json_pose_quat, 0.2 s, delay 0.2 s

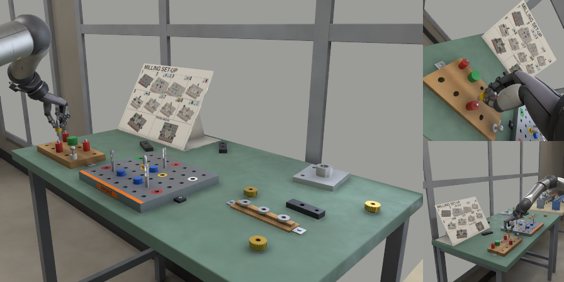R 565 98 112, 0 0 -100, 97 -25 0, 4, tips 13 30 104, 20 47 105, 5 47 105, -9 36 47. Base. Camera -259 -967 421, 83 49 -28, 51 -86 0
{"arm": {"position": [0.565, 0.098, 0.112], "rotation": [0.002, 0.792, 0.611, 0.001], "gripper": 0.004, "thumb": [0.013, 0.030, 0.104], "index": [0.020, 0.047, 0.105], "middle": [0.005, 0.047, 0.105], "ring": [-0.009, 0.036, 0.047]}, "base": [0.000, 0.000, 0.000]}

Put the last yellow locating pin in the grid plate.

{"arm": {"position": [0.561, -0.025, 0.125], "rotation": [0.001, 0.792, 0.610, -0.001], "gripper": 0.000, "thumb": [0.014, 0.039, 0.101], "index": [0.019, 0.042, 0.103], "middle": [0.005, 0.043, 0.103]}}
